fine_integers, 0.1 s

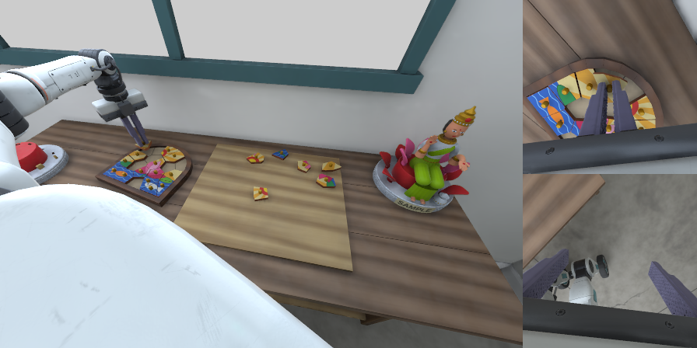R 321 -366 184, 0 0 -100, -42 -91 0, 128. L 341 724 65, 0 0 -100, 100 -10 0, 10. Base. Head 36 47. Camera 135 46 495, 55 40 -73, 58 -81 0
32062,-36582,18409,-30646,6821,-9,12800,34109,72385,6527,-23278,-21079,-32,974,0,0,0,6206,8209

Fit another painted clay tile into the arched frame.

32060,-36584,18408,-30646,6820,-8,12800,34148,72334,5778,-23283,-21085,-32,682,0,3,0,6191,8211
